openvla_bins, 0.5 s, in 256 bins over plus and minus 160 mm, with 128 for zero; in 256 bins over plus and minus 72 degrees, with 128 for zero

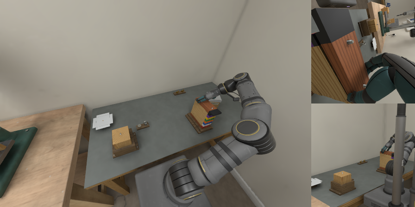R 303 -20 664, -16 31 94, -95 22 -24, 52, tips 13 8 105, 18 73 105, 4 73 105. Base. Camera 631, 0 -72 -69

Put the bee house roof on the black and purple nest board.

128 128 128 128 128 128 233 126 89 134 130 158 130 129 149 130 128 128 128
